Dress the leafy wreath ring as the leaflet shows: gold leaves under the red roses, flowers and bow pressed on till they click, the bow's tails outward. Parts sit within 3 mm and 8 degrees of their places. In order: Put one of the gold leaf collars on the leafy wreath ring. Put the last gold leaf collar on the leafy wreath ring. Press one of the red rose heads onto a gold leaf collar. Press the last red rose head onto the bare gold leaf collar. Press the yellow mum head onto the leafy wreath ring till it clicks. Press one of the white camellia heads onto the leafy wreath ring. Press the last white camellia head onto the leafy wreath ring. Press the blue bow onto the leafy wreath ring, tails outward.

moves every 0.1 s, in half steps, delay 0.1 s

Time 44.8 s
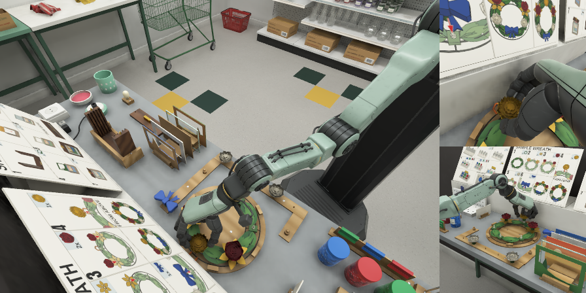C549 R489663302496593463401500512044t519525648i531588650m508588649r486551568e594628368

R502510500
R502510500
R500514500
R500520500
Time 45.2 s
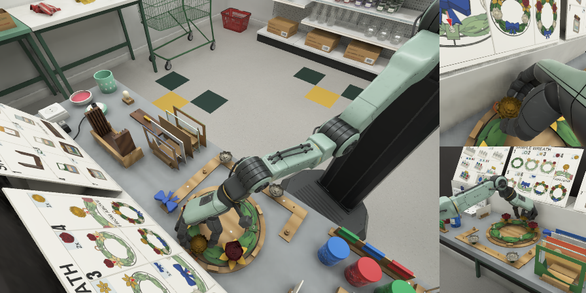C549 R489664302495593463401500512044t519525648i530588650m508588649r486552568e594628369

R500524500
R502528500
R502532500
R502538500
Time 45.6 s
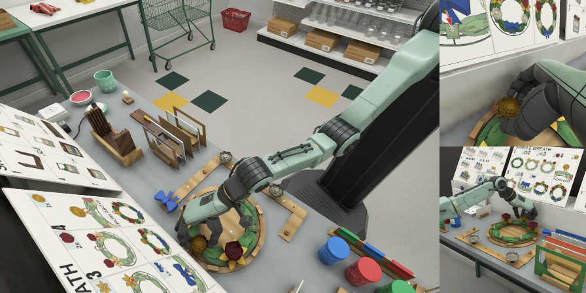C549 R489665302495592462401499512044t519525648i531588650m508588649r486552568e594628369

R502540498
R502544498
R496506496500500500500
hold
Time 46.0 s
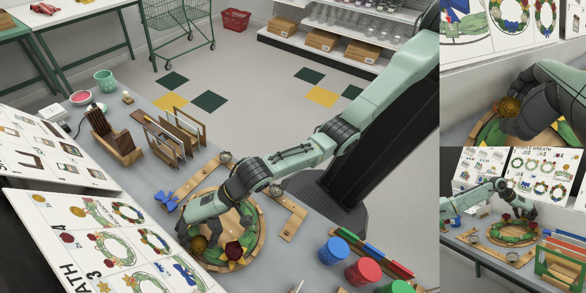C549 R489665302494592462401498512044t520525648i531588650m508587649r486552568e594628369

hold
hold
hold
hold
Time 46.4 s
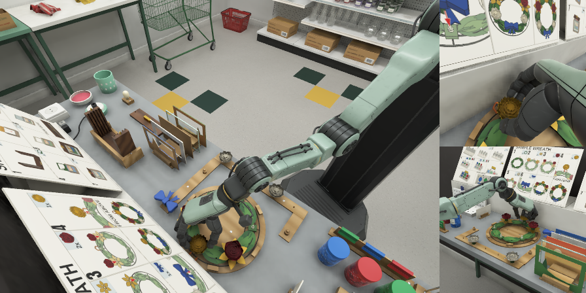C549 R489665302494592461401499512044t519524648i530588650m508587649r486552568e594629369

Rt504543486i498478494m500480493r500500499
Rt502522495i499489498m500490497
R498504498t500499500i499500500m500499500r500500501
Ri500501500m500501500r500500501
R500502498
Rt500501500i500501500m500501500
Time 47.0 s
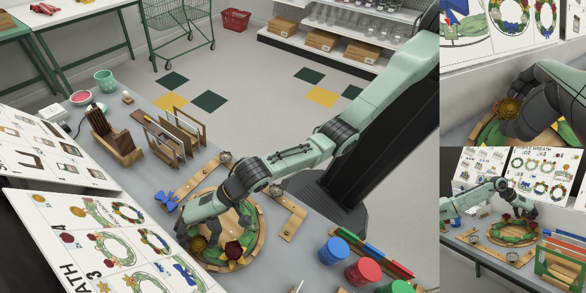C549 R488665302494592462401499512047t519522648i530588650m508587649r486552568e594629369

R500502498t501500500i500502500m500501500
Rt501496500i500506500m500505500r500499501
Rt501492500i500509500m500511500r500498505
Rt501492500i500507500r500499506
